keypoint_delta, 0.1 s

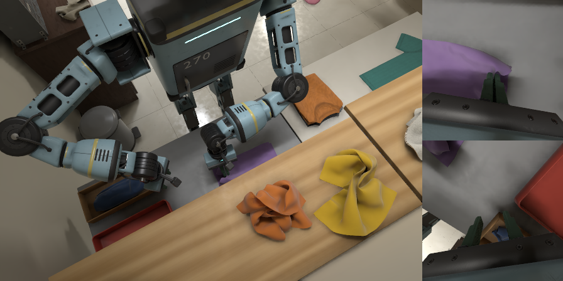R -219 923 221, 7 100 4, -21 5 -98, 42. L 0 990 263, 19 92 -35, -95 8 -31, 2. Base. Camera 1045, -5 93 37, 100 6 0

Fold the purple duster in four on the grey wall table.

R500500500 L495510500496498495504498498 B500500500
